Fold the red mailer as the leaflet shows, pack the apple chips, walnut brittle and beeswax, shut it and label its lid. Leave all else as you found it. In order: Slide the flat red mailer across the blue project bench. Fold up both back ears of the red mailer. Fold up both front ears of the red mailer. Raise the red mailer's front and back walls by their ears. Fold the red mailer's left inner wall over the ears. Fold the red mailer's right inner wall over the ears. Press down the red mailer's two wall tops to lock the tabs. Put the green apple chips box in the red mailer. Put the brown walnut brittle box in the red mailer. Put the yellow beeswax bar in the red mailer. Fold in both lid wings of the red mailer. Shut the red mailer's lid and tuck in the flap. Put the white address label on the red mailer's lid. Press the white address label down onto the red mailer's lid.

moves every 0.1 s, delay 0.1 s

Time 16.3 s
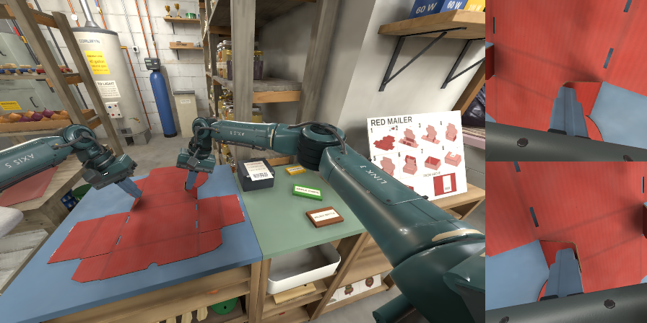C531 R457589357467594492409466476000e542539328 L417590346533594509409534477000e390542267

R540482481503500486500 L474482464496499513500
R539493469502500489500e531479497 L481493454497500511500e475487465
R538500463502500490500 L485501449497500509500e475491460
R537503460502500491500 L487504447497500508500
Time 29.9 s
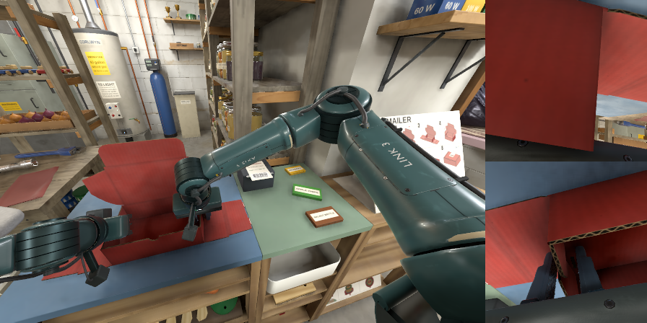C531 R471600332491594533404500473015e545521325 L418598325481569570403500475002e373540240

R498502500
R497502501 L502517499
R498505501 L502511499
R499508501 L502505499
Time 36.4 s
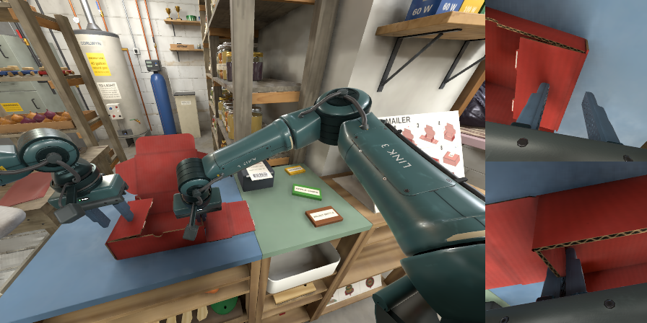C530 R470601333488594532404498471002e546522326 L423586318505599513404509474044e377536250

L499502503500500500500
hold
hold
hold
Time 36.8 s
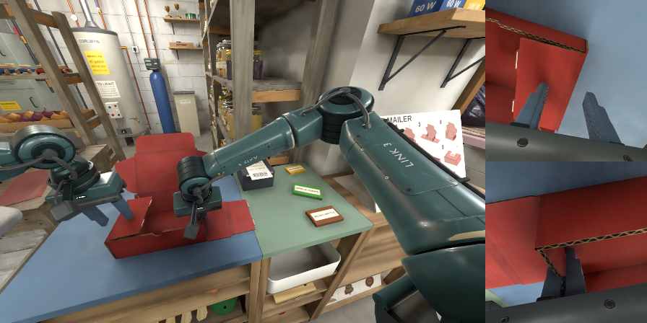C531 R471600333488594532405498470002e547522325 L423585318506599514404509474045e377535249

L496494500498499502500
L493484500498499503497
L491476502498499503500
L491474505498499503500
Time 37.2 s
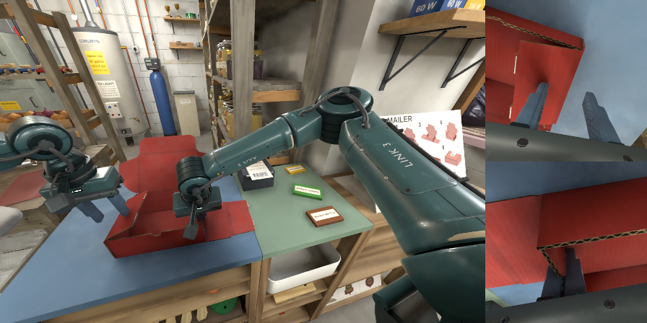C531 R471600333488594532404498471002e547522325 L421579318502599511404505473042e379532250

L490471511499499504500
L490472513499500505500
L494483508
L498495503
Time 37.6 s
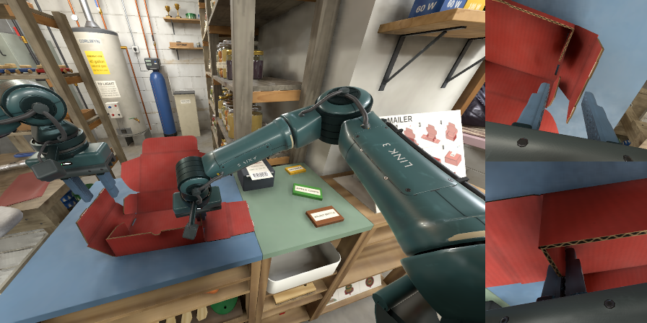C531 R470600333488594532404498471002e546522325 L418568322497600509404499472042e382527253

hold
hold
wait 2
L499501500
hold
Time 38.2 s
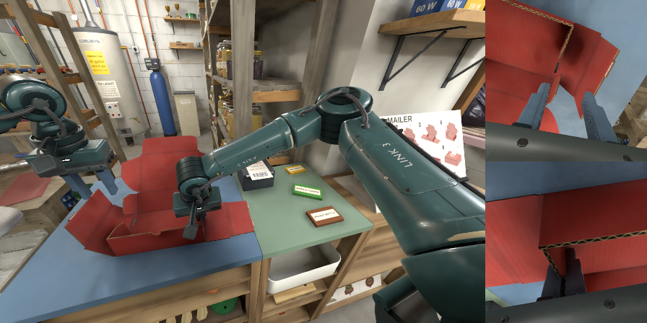C531 R470600333488594532404498471002e547522325 L417568322497599510404500472042e382527253

L499501500
hold
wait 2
R502503501504503501505 L499509513493502498503
R503503502509507501500 L498516526487504497500
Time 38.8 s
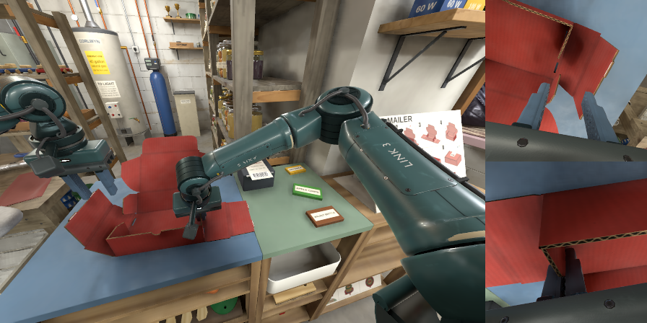C531 R471600333489593535404498473002e546521325 L417570324498600506404500473042e383528256

R503504503512508502500 L499519530485505497500
R503504502513507502505 L499518528485504497500
R502505501512505501500 L499519525487504497500
R501506501512502502500 L499520521489503497500
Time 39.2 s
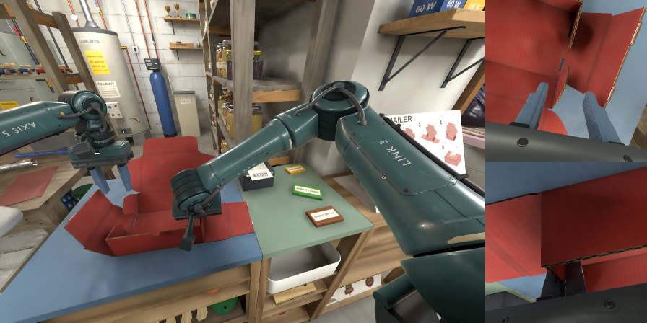C531 R472600334490586551402500482003e542519323 L416578336503599483402500480045e398532273

R501506502512501502500 L500522512493502498500
R501507501511501501500 L501524503497502500500
R501508500507500501500 L501526498499501500500
L501524496
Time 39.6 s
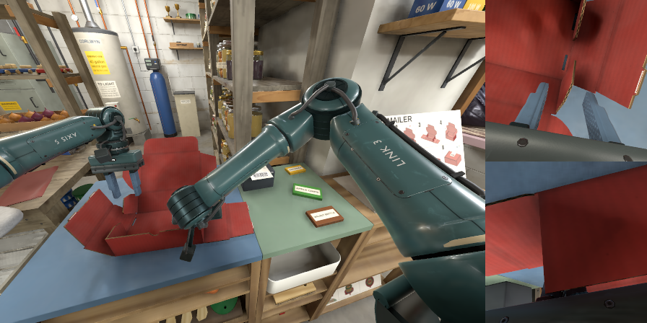C531 R471599335488578562402499482003e540518323 L417587339504597476402500482045e404536278

R501509498 L501515497
L500505499
hold
hold
hold
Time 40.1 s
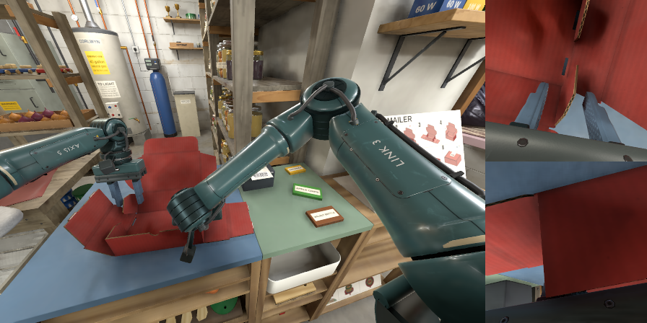C531 R471599335488577563402499482002e539518323 L417592338505597476402500482045e402539277

hold
L500499501
hold
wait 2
R501509498500500499529 L501501501500500500460
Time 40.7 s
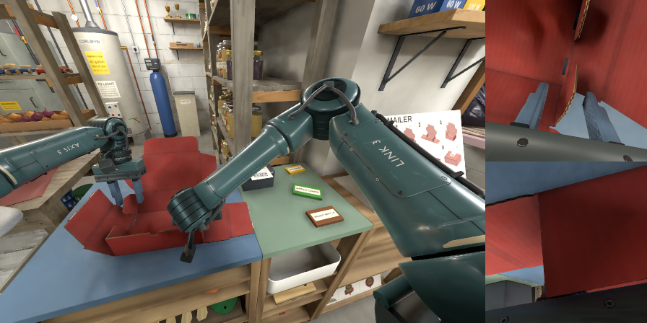C531 R471599335488577563402499482002e539518323 L417592338505597476402500482045e402539277

L501501501500500500460
L501501501500500500460
L501500501500500500464
hold
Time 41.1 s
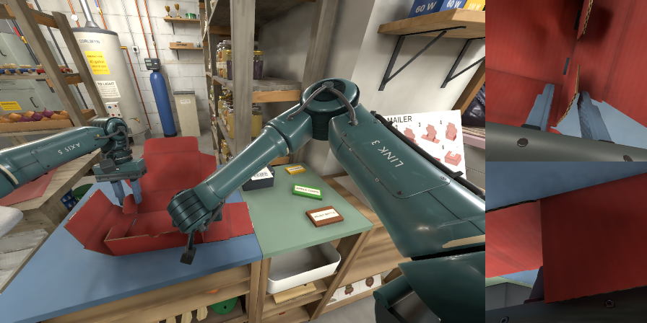C531 R472600334488578562402500482029e539518323 L418592338504597476402500482022e403539277

R501506501502501500500 L501500501
L501501500504501501500
L501501498508500502500
L501501495513499502500e473492478
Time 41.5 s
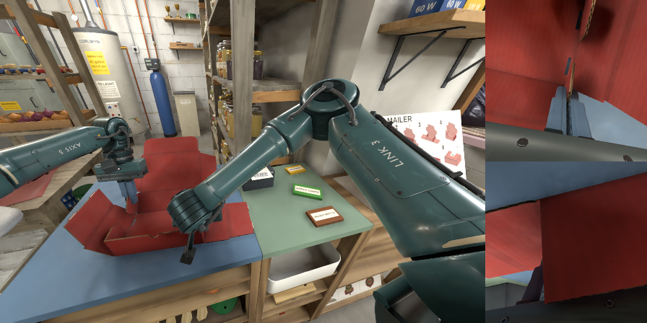C531 R472600334488578562402499482031e539519323 L418592338503598480401500483002e399538275

L501502494517500502500e469494473
L501502493518500502500
L501502493517500503500
L501503493517500503500
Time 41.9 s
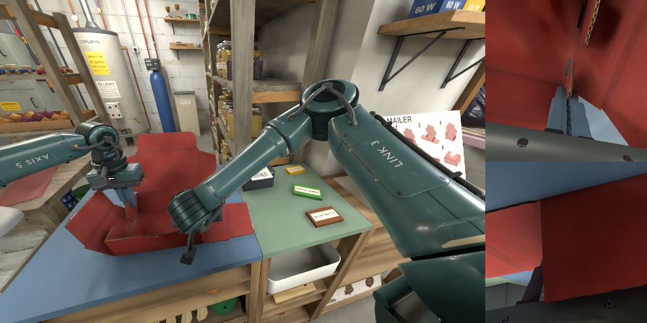C531 R472600334488578562402499482031e539519323 L419592335498600506401499483002e387537263

L501503493518500502500
L500504494518500502500
L501504494518500503500
L501505494518500503500
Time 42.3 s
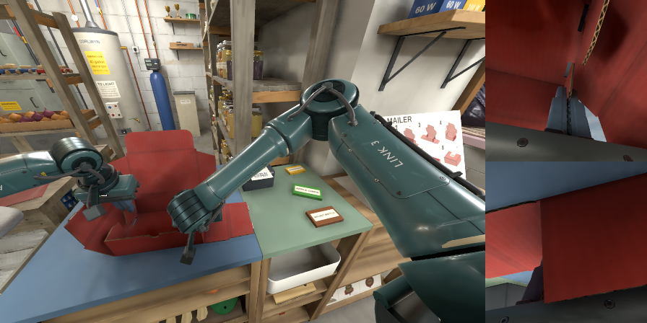C531 R472600334488578562402499482031e539519323 L419593332494595530401500483002e380538254

L500505495518500503500
L500505496516501503500
L500505497513501502500
L501503498508500501500
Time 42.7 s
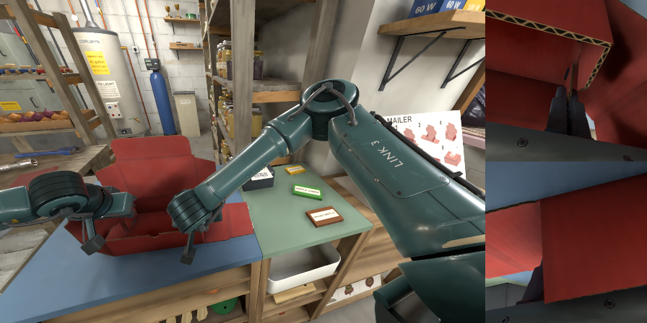C531 R472600334488578562402499482031e539519323 L420595330490582557401500483002e374542243

hold
hold
R500507503502500500468
R500509504
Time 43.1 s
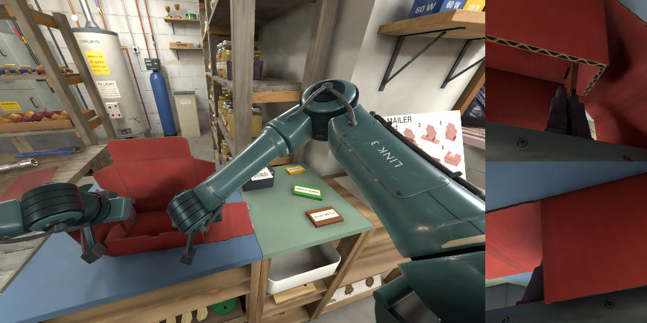C531 R472600334488578562402499482031e539519323 L420595329489579560402500482002e374543243

R500509504
hold
hold
hold
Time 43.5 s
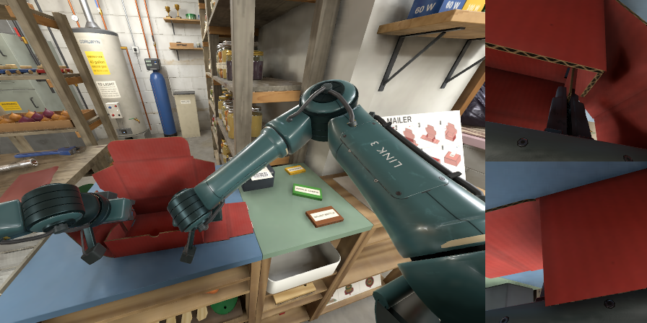C531 R472600335489578561402500483003e539519323 L419595329489580560402500482002e374543243

hold
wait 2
L502499501500502500540
L501494500499502500540
L499484499493501499540
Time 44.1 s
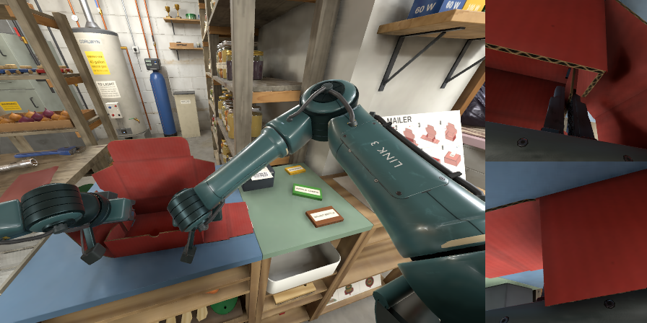C531 R472600335489578561402500482002e539519323 L420594329489580559401500483015e374542243

L498477498486500497500
L498473497483500495500
L498471494482501494500
L497470493483501492500
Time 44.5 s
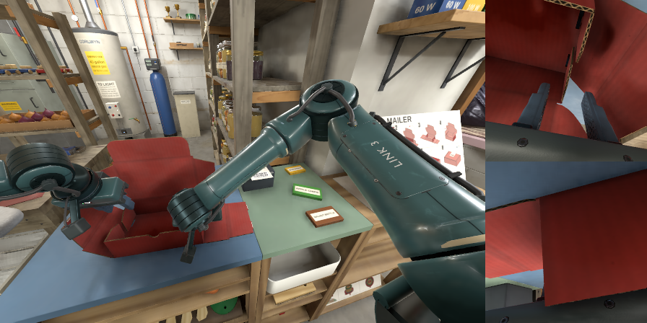C531 R472600335489578561402500482002e539519323 L419582327495592539401502483046e376535246

L495471492484501490500
L488477491487502488500
L480485490489502486500
L471493489491502484500e493504486
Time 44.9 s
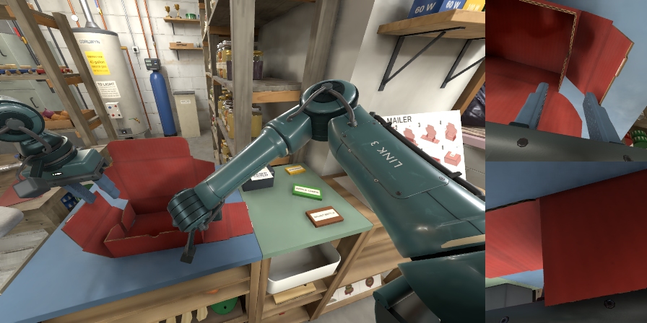C531 R472600335489578561402500482002e539519323 L415572323510597521402514484046e377532246

L465498489493503483500
L462499490494503482500
L465499491494502483500
L479500494496501490500
